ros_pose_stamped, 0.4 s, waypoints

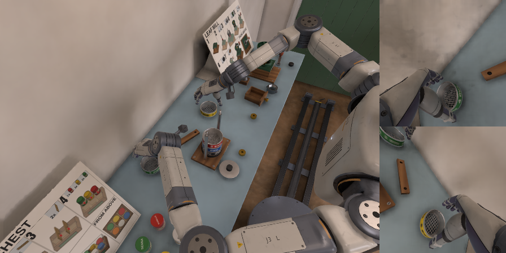R 607 -140 923, 4 -11 -99, 94 34 0, 92, tips 15 -7 125, 22 101 125, 4 101 125, -13 101 122, -27 99 105. L 677 222 903, 2 13 -99, -99 17 0, 92, tips 15 7 124, 21 -100 126, 4 -101 125, -12 -101 122, -27 -98 106. Base. Camera 311 505 1657, 33 -52 -79, -87 -50 -3
right_pose: {position: {x: 0.6073, y: -0.1399, z: 0.9228}, orientation: {x: 0.575, y: 0.816, z: -0.034, w: 0.050}}
right_gripper: {position: 0.0922}
right_thumb: {thumb_x: 0.0154, thumb_y: -0.0066, thumb_z: 0.1247}
right_index: {index_x: 0.0215, index_y: 0.1007, index_z: 0.1253}
right_middle: {middle_x: 0.0039, middle_y: 0.1006, middle_z: 0.1254}
right_ring: {ring_x: -0.0128, ring_y: 0.1007, ring_z: 0.1218}
right_little: {little_x: -0.0272, little_y: 0.0993, little_z: 0.1050}
left_pose: {position: {x: 0.6766, y: 0.2219, z: 0.9027}, orientation: {x: -0.642, y: 0.764, z: 0.042, w: 0.050}}
left_gripper: {position: 0.0925}
left_thumb: {thumb_x: 0.0151, thumb_y: 0.0069, thumb_z: 0.1243}
left_index: {index_x: 0.0209, index_y: -0.1003, index_z: 0.1259}
left_middle: {middle_x: 0.0036, middle_y: -0.1008, middle_z: 0.1252}
left_ring: {ring_x: -0.0124, ring_y: -0.1011, ring_z: 0.1216}
left_little: {little_x: -0.0273, little_y: -0.0981, little_z: 0.1055}
base: {forward: 0.0000, left: 0.0000, turn_left: 0.000}

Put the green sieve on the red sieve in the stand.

right_pose: {position: {x: 0.6072, y: -0.1396, z: 0.9225}, orientation: {x: 0.575, y: 0.816, z: -0.034, w: 0.050}}
right_gripper: {position: 0.0921}
right_thumb: {thumb_x: 0.0156, thumb_y: -0.0071, thumb_z: 0.1248}
right_middle: {middle_x: 0.0040, middle_y: 0.1010, middle_z: 0.1253}
right_ring: {ring_x: -0.0128, ring_y: 0.1006, ring_z: 0.1216}
right_little: {little_x: -0.0277, little_y: 0.1004, little_z: 0.1050}
left_pose: {position: {x: 0.6766, y: 0.2219, z: 0.8767}, orientation: {x: -0.644, y: 0.763, z: 0.042, w: 0.048}}
left_thumb: {thumb_x: 0.0152, thumb_y: 0.0071, thumb_z: 0.1243}
left_index: {index_x: 0.0209, index_y: -0.1005, index_z: 0.1259}
left_ring: {ring_x: -0.0124, ring_y: -0.1012, ring_z: 0.1215}
left_little: {little_x: -0.0275, little_y: -0.1008, little_z: 0.1038}
base: {forward: -0.0002, left: 0.0006, turn_left: 0.000}
